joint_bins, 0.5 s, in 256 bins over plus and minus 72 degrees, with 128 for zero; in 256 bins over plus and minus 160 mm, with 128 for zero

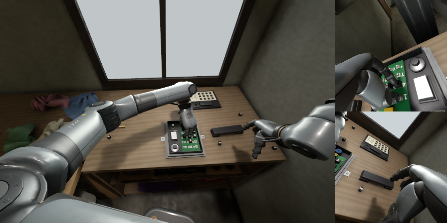R joints 62 107 -70 135 -117 48 -119, 435 -250 195, 0 0 -100, 100 0 0, 71, tips 17 -13 122, 29 105 124, 6 43 77, -13 40 70. L joints 60 24 -60 71 100 -90 -94, 514 3 60, 0 -1 -100, 83 56 0, 6, tips 16 -30 123, 25 -62 125, 6 -43 75, -13 -40 66. Torso joints 689. Base. Head 11 48. Camera 125 16 642, 65 13 -75, 20 -98 0

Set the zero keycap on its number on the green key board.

128 129 128 129 128 128 128 116 128 143 129 126 110 130 128 128 128 128 128 128 127 149 134 155 136 123 138 21 128 128 128 128 131 127 128 128 128 128 128 128 128 128 128 128 128 128
